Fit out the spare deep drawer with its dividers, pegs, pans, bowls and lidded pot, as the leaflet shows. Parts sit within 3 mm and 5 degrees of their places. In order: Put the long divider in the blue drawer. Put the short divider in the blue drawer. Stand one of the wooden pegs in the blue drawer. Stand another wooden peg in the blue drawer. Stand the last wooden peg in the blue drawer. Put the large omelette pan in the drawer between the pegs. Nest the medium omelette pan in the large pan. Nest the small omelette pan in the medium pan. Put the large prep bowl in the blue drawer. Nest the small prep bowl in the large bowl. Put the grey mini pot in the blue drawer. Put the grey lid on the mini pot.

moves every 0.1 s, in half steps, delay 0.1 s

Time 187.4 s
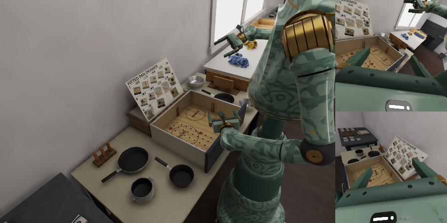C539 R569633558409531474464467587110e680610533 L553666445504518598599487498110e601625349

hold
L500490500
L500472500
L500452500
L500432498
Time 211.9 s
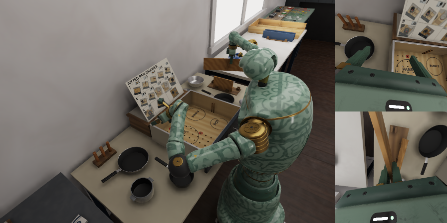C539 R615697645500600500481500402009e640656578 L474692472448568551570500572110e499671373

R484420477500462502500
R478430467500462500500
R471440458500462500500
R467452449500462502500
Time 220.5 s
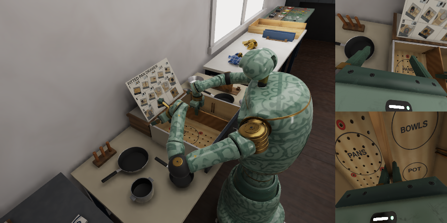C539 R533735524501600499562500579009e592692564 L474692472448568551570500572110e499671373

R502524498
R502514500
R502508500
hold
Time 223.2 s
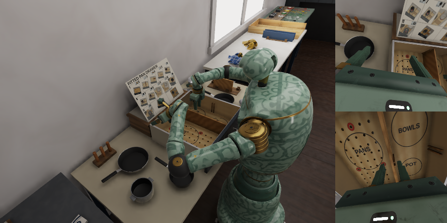C539 R535718525501600500562500578034e591678570 L475692474448568552570499571110e500671376

B489470474
B485462466
R504498501 B483456462
B483454460
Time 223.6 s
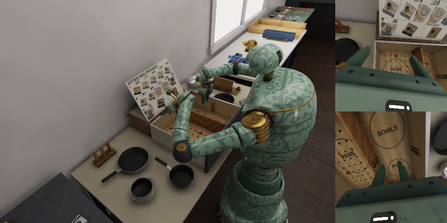C539 R555718544501600499569500572034e615678583 L491692499454568556577500564110e506671398

B483455460
B484458462
B486463468
B489470475
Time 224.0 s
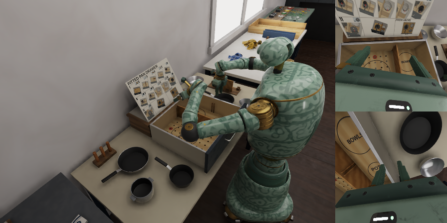C539 R582718564500600499577501564034e645678596 L513691526460568561583500555110e516671425

B492479482
B496490491
hold
hold
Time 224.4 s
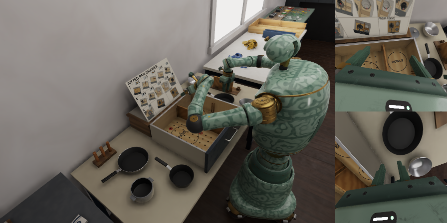C539 R590718570500600499579501561034e655678599 L520691534462568562585500552110e520671432

hold
hold
hold
hold
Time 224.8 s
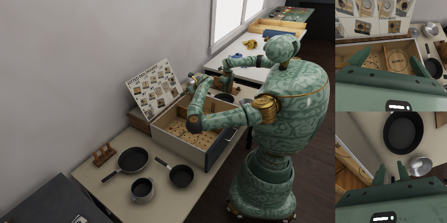C539 R590718570500600499579500561034e654678599 L520692534462568562585500552110e520671432

R505498519505498505500
R509498540510496510500
R514500564517492515500
R515500580523490519500
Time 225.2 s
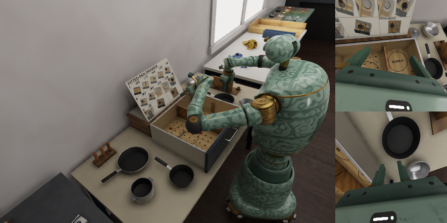C539 R592718577494600506577501564034e661680600 L520692534462568562585500552110e520671432

R518498591525490521500
R517496593524490523500
R517496593526490523500
R517496593526490523500
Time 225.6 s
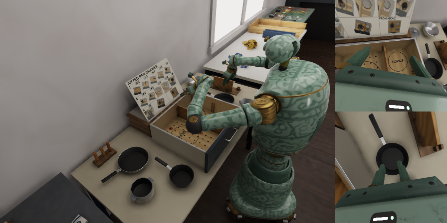C539 R595718597477595523572501570034e677683599 L520692534462568562585500552110e520671432

R518498591524490525500
R518502591524490525500e580500485
R516512588523490527500
R516524588521490526500
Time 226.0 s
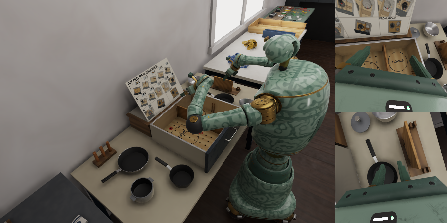C539 R599719616459584536566501575034e693683596 L520691534462568562585500552110e520671432

R516532586521490526500
R515534580520490524500
R513528563517492519500
R510520543512496514500
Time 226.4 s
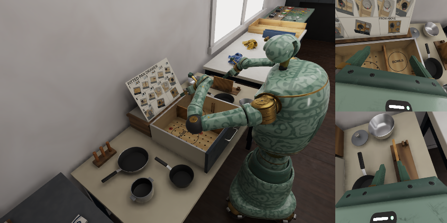C539 R602725633443570543560500580034e704680593 L520692534462568562585500552110e520671432

R506512522504498509500
hold
hold
hold
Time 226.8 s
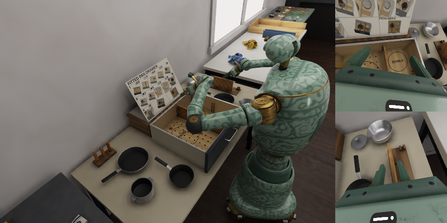C539 R603727636440567544560500580034e705680593 L520692534462568562585500552110e520671432

R496512501
R491524504
R487532506
R487536506
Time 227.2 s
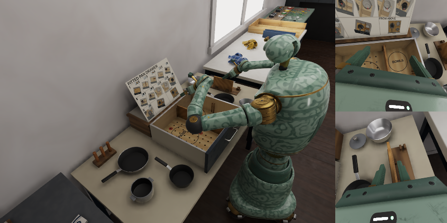C539 R601731637440567544560500580034e703684592 L520692534462568562585500552110e520671432

R489532506
R491524504
R495512503500502498500
hold
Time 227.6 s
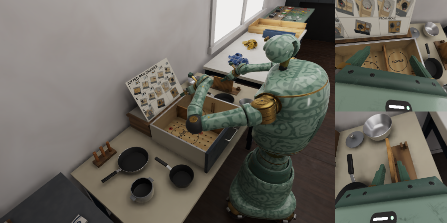C539 R599737638441567544560500580034e700688592 L520692534462568562585500552110e520671432

R500500498500500500500
R500500498500500500466
R500498500500500500500
R500498500
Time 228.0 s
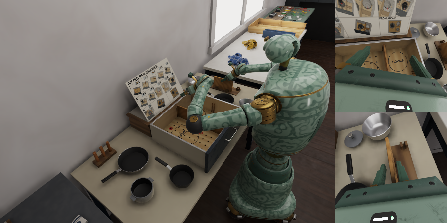C539 R599737638441567545560500580008e699688592 L520692534462568562585500552110e520671432

hold
R502494498
R502478498
R500456500
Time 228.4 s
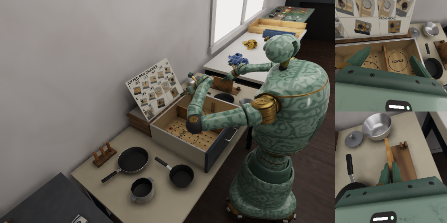C539 R599735638441567544560500580008e700687592 L520692534462568562585500552110e520671432

R500440500
R500430500
R500416500
R500400500
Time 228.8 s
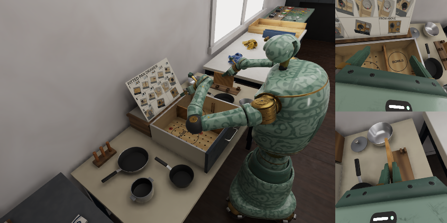C539 R599721638441567545560500580008e701680594 L520692534462568562585500552110e520671432

R500394498
R500392498
R500392500
R500398500
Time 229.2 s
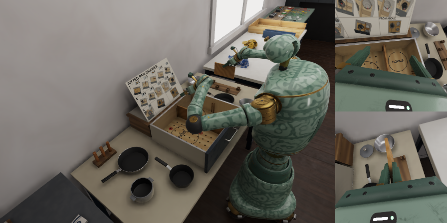C539 R599698638441568545560500580008e701672597 L520692534462568562585500552110e520671432

R500420500
R500444500
R500472500
R500490500
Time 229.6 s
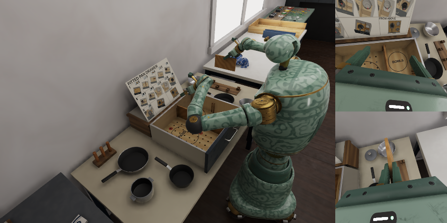C539 R599685638441567544560500580008e699669598 L520692534462568562585500552110e520671432

hold
hold
B500501499
B500507495
B500519488
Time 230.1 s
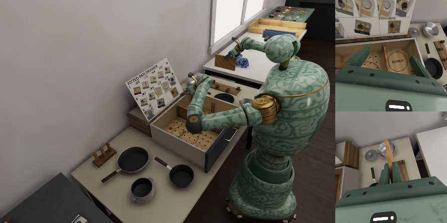C539 R600686638441567545561500579008e699669597 L520692534462568562585500552110e519671432

B500532479
B500544471
B500552466
B501557463
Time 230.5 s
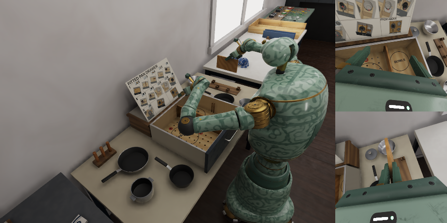C539 R602685628445567549567500574008e699669580 L515692530467568565589500545110e506671429

B501558462
B501555463
B500550467
B500541473
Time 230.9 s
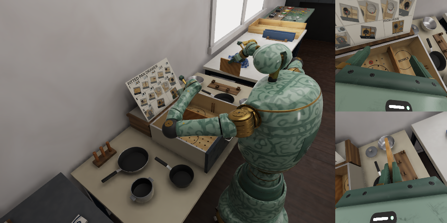C539 R604685615450567555574500568008e696669561 L508692527474568568593500536110e492671427

R502500500 B500530480
B500516489
B500507495
B498510493
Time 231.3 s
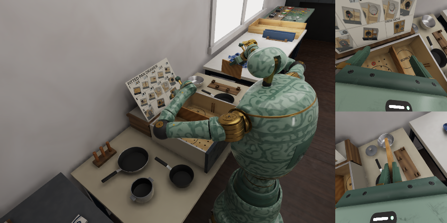C539 R605685609453567557577500564008e694669547 L504692526477568569595500531110e481671427

B495521486
B492532479
B490541473
B489548468
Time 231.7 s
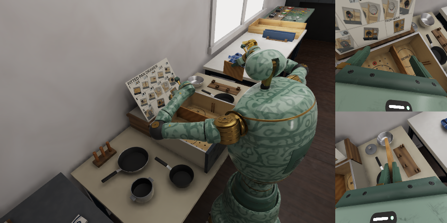C539 R608685599456567560581500559008e692669532 L502692522481568570597500526110e473671424

B488552465
B488552465
B488551466
B489546469
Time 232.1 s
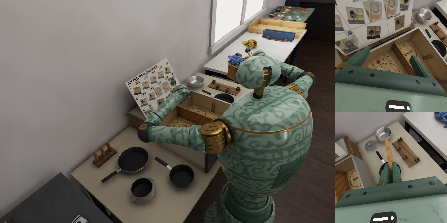C539 R611685582463567564586500551008e688669507 L498692516489568572599500516110e459671422

B491540474
B493530480
B496519487
B498509494
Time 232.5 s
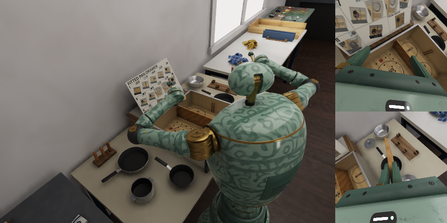C539 R612685571467567566589500545008e684669491 L494692512493568573600500509110e450671421

B497507495
B493513490
B488523483
B484532476
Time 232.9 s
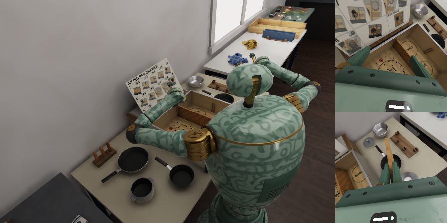C539 R613686568468568566590500543008e684669487 L495692511495569573600500507110e449671420

B481539471
B479544466
B478547464
B478547465
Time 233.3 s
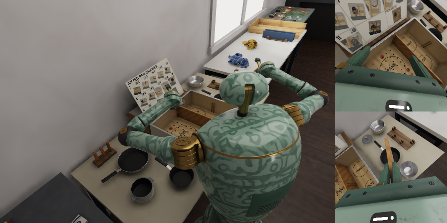C539 R617686546475567570594500533008e678669457 L493692502502568573600500497110e437671417

B479545467
B480541469
B483534474
B487525480
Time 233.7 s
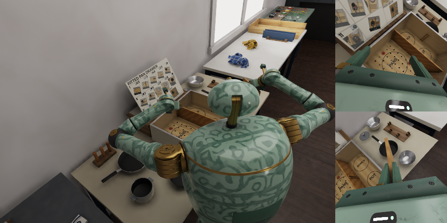C539 R618685527482567572597500525008e671669433 L491691495509568572599500488110e428671415

B492516487
hold
hold
hold
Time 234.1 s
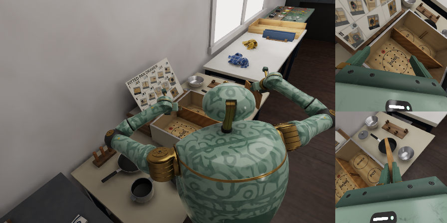C539 R618685523484567572597500522008e669669428 L490692493511568572599500485110e425671415

hold
hold
hold
hold
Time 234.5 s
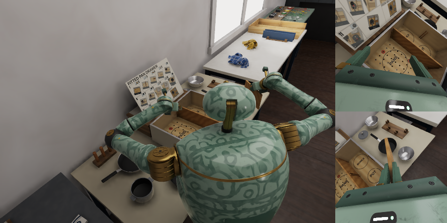C539 R618685523483567572597500522008e669669428 L490692493511568572599500485110e425671415

R481500505500508500500
R460498509500516500500
R434498516500524500500
R419498521500532500500
